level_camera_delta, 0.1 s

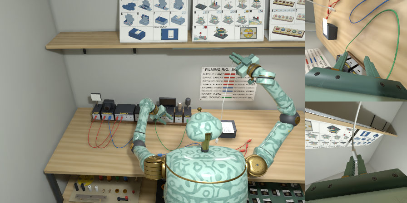R 383 576 1219, -53 -18 83, -78 49 -39, 10. L 54 1123 1397, 67 74 6, -74 67 2, 50. Base. Camera 1262, -3 57 82, 100 4 0

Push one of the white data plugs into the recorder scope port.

R500500500500500500490 B500500500
